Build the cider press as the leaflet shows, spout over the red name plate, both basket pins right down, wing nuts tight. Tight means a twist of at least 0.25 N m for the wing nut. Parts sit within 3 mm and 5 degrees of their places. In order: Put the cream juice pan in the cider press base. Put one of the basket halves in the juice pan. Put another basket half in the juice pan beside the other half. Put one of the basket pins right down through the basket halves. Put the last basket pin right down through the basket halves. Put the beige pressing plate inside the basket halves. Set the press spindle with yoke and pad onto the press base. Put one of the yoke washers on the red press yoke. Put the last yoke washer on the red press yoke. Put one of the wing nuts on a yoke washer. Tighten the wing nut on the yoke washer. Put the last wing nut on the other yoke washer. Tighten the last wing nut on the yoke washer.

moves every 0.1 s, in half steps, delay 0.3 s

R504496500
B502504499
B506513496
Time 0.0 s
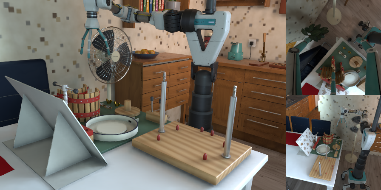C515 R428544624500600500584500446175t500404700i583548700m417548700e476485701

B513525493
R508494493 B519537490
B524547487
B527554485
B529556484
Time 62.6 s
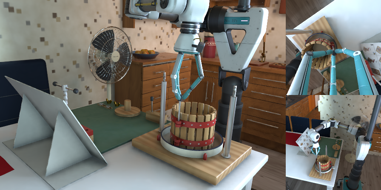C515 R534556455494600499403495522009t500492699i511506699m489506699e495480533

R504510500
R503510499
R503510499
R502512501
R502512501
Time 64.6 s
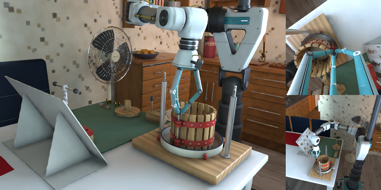C515 R534568455494600499403495522009t500492699i511506699m489507699e495487533

R504508500
hold
hold
hold
R502498501t500507498i487495496m514494495
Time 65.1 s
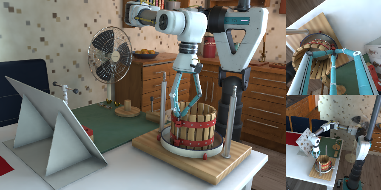C515 R534570455494600499403495522009t500492699i511506699m489507699e495488533

Rt500502500i496498499m505498499
Rt500499500i501500500m499500500
Rt500499500i501501500m499501500
Rt500498499i501501499m498501499
Rt500498500i501501500m498501500
Rt500498500i501501500m498501500
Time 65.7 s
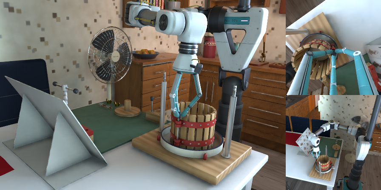C515 R534571455494600499403495522011t500491699i512507699m489507699e495488533

Rt500499500
Ri499500500
Rm498500500
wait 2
R503474502
R507452508501498498500
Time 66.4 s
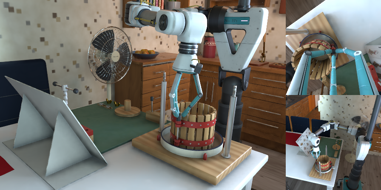C515 R534571455494600499403495522016t500488699i512508699m487509699e495488533

R516444529501496498500t500498500
R527456559501492498500t500496500i502501500
R539474598501486498500
R551486630501482498500t500497501i503501501e462486563
R559494651503478499500
R562496659503478499500t500498500i502501500m498501500
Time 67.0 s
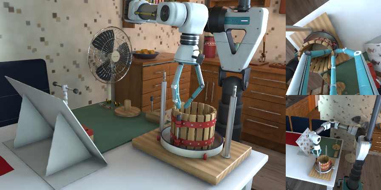C515 R536563459495600499402495520018t500486699i513508699m485509699e493485535

R550498664504476498500
R529500668504476498500t500498500i501501500m498501501
R490504664505474496500
R453510657504474498500t500498500i501501500e447514670
R415514643502474497500t500499500e460520705
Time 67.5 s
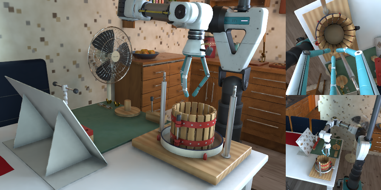C515 R547561490496600499400496504024t500482699i516509699m484509699e485483550

R394516631502476497500t500498500i502501500m499501500e477522728
R381514621504476498500t500499500
R381520617504478498500i501500500
R391534604503480499500
R410548587503484499500
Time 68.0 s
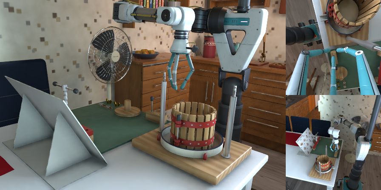C515 R537564523498600498401498485027t500480699i517510699m483510700e476486587

R442558557502488501500
R469556531
R490540510
hold
hold
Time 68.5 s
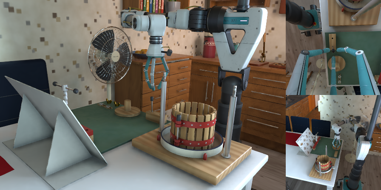C515 R515572544501600499404501472029t500479699i518510699m482511700e483492626

hold
hold
R503510499
R503524499502500501500
R503532499
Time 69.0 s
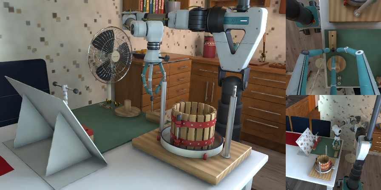C515 R513577546500600500404500471029t500479699i518510699m482511700e484493628

R504530500
R504518500
R504508500
hold
Rt500502500i498499500m503498500
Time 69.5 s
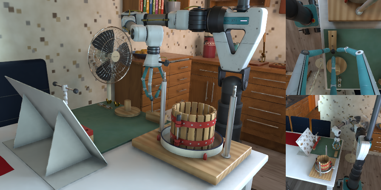C515 R513583546500600501404500470029t500479699i518510699m482511700e483494627

Rt500505500i496498500m505497500
Ri496498500m505497500
Rt500505500i496498500m505497500
Rt500505500i496498500m505497500
Rt500505500i496498500m505497500
